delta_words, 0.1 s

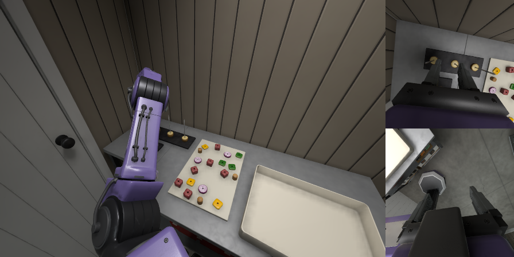R 497 263 -230, 0 100 0, 58 0 -82, 94. L -178 410 764, 16 93 34, 90 0 -43, 42. Base. Head 55 36. Camera 620, 0 59 81, 100 0 0

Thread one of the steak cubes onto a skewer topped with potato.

R right 0 tipaway 0 L right 75 down 2 near 32 cw 17 close 1 B500500500 E500500
